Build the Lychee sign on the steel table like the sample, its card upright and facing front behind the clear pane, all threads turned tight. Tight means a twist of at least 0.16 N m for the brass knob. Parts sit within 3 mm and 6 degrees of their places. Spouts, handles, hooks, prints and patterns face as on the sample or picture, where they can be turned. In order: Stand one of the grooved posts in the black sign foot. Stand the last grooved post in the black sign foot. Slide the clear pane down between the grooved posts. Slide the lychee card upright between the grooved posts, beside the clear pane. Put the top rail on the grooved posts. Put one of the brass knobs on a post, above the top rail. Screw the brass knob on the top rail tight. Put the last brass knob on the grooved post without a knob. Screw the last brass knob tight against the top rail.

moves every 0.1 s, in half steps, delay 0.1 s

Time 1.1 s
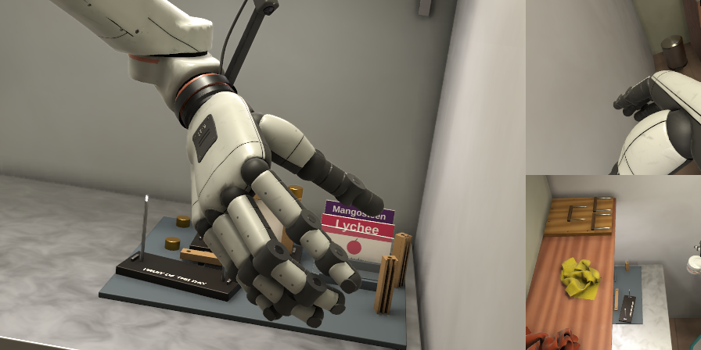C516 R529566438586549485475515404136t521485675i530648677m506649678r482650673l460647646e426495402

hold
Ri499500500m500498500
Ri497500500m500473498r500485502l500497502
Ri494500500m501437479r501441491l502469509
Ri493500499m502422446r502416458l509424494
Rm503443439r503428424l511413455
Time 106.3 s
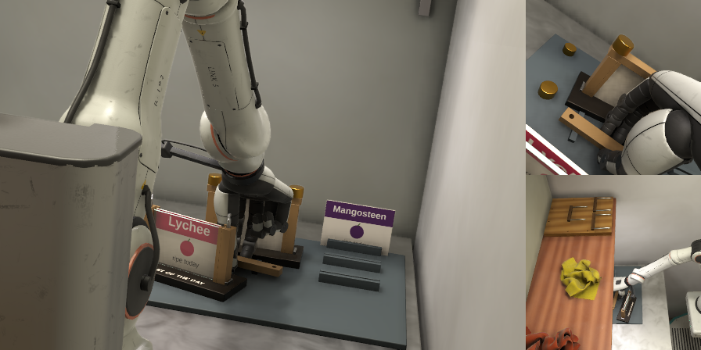C516 R504633591501600505529495596017t522549676i534587678m509586677r486557591l470556583e477502480

R501472497r500500496l501501496
R502448499r500501496
R500428500r500501496l500501497
R499420498r500501496l500501497
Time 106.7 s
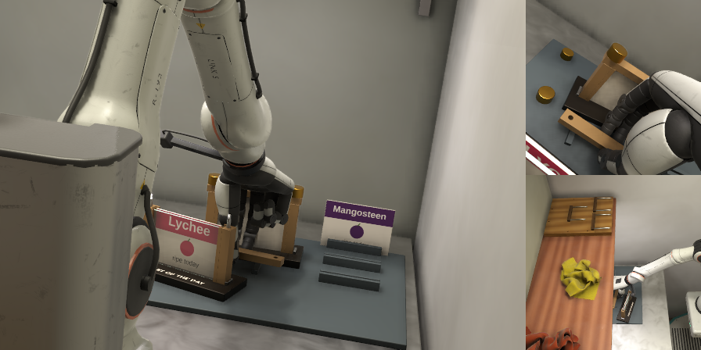C516 R504627591501600505529494596016t521549676i534587678m509586677r486557586l470557578e476500477

R497422495
R488428488498504501500r499501497l500501497
R472436477498506501500
R453438460500506500500r499502498l500501498
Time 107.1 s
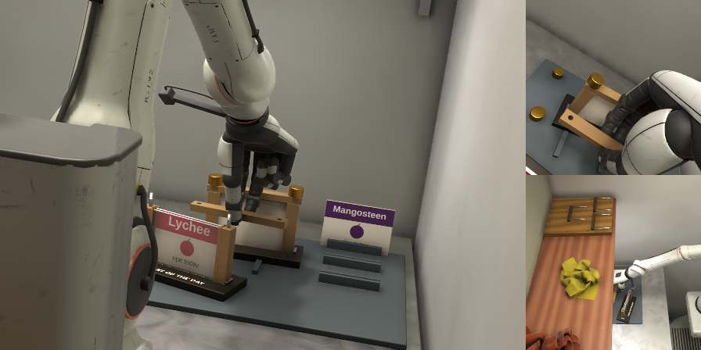C516 R503611590501600505530495595016t521549676i534587678m509586677r486558582l470558575e473497467

R437442449500506500500
R436454447500506500500
R442470453498506501500r500502498l500500499
R456492466498504501500
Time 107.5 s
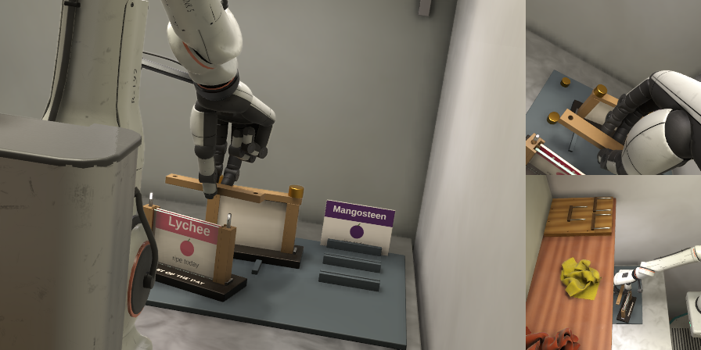C516 R492598581502600506535493593016t521549676i534587678m509586677r486560581l469559573e467495451

R471510478498502501500
R486522488497502502500
R495520496
R499514498
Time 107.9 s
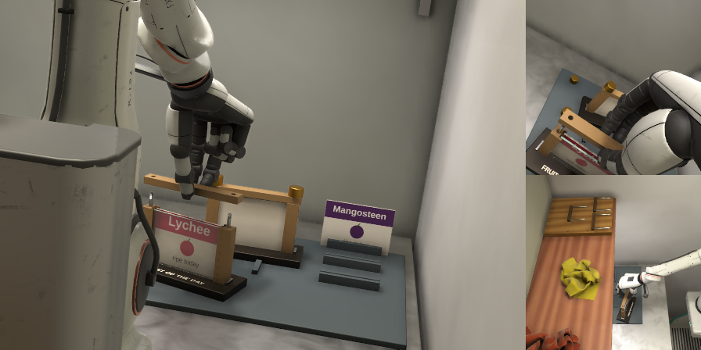C516 R485599575502600506538494592016t521549676i534587678m509586677r486561579l468559572e466495445

hold
hold
hold
R501500497498502501500
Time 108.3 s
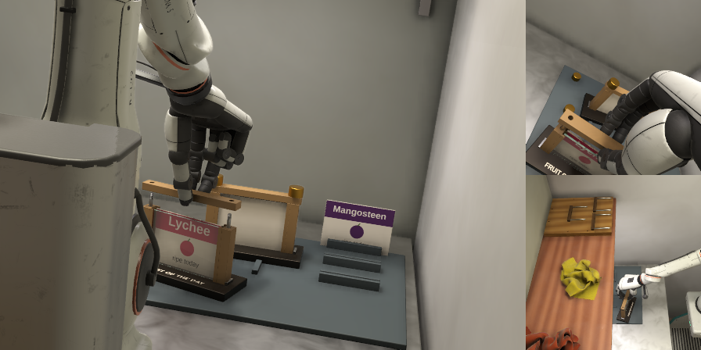C516 R484601575502600505538495592016t521549676i534587678m509586677r486561579l468559572e467495446

R501502497497504502500
R502502499497504502500
R502502499498504501500
hold
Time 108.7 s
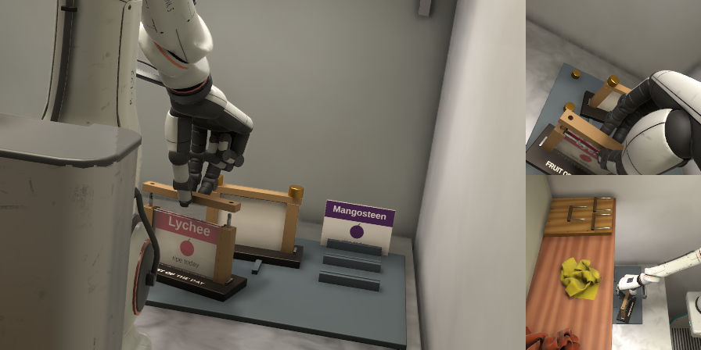C516 R485602575501600503540497591016t521549676i534587678m509586677r486561579l468559572e467495447

R499500498
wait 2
R501498497
hold
R501500497
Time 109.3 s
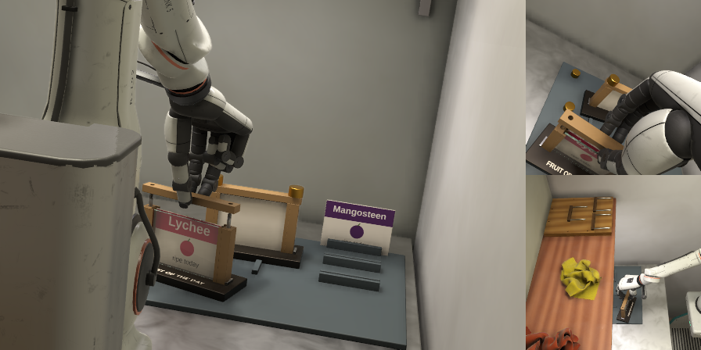C516 R484602575501600503541497591016t521549676i534587678m509586677r486561579l468559572e467495448

R502504499t502508497
R500508500
R500510500
R501508497502500499500
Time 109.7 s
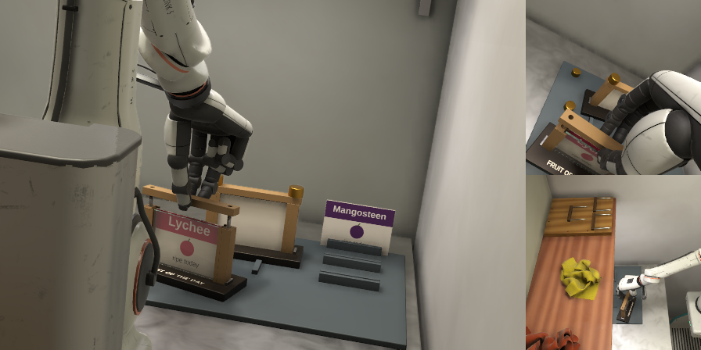C516 R484604575501600503541497591016t522549676i534587678m509586677r486561579l468559572e467495448

R501506497
hold
hold
hold
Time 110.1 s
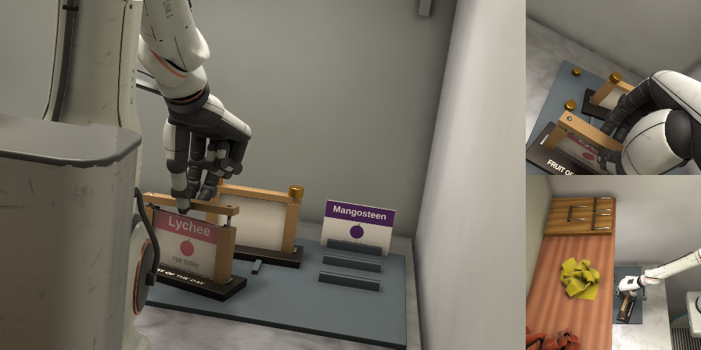C516 R484605575501600503541496591016t522549676i534587678m509585677r486561579l468559572e467495449

R502492499
R502488499
R502484499
R499486498
R499490498
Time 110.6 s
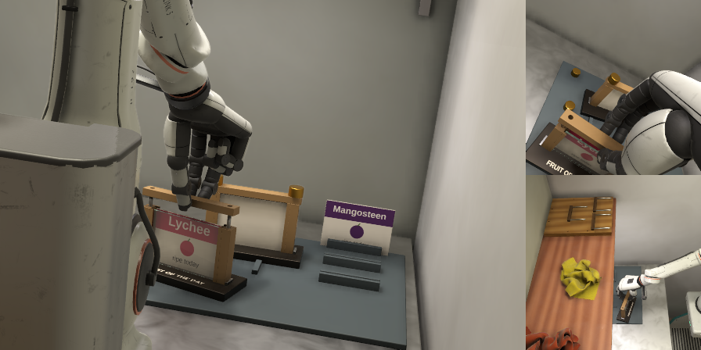C516 R485603575501600503541496591016t522549676i534587678m509586677r486561579l468559572e467495448

hold
R502498499
hold
hold
R502500499501500502500
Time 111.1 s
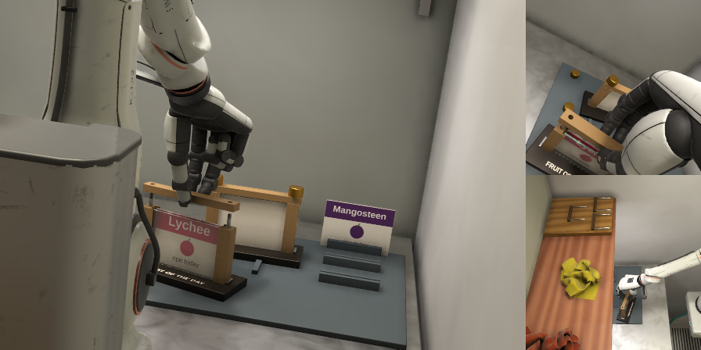C516 R484602575501600503541496591016t522549676i534587678m509586677r486561579l468559572e467495447

R502500499502498503500
R503500498501496506500
R503498498500496504500
R502498499501498502500
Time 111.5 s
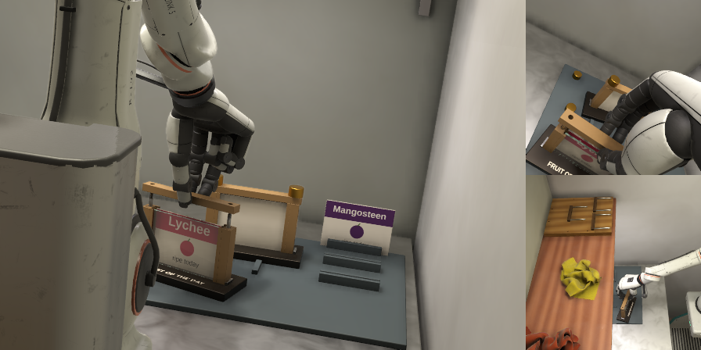C516 R485602575498600504539497592016t522549676i534587678m509586677r486561579l468559572e467495447

Rt500508498i499495498m500497500
hold
hold
hold
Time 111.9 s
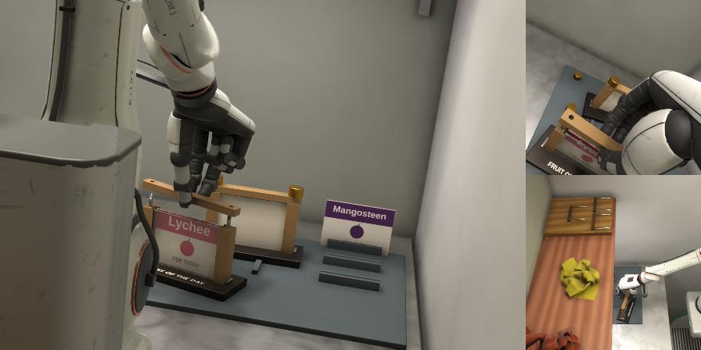C516 R485602575498600504539497592016t521548676i533586678m509586678r486561579l468559572e467495447

R499500498499500498500
R499502498
R499504498
R501506497
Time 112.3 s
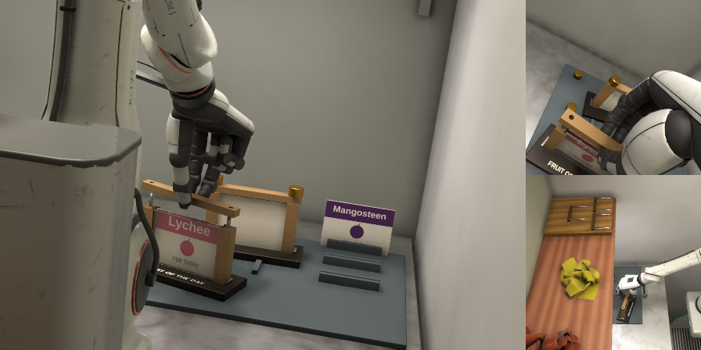C516 R484603575499600504539497592016t521548676i533586677m509586678r486561579l468559572e467495447

R501508497
R502508499
R502506499
hold
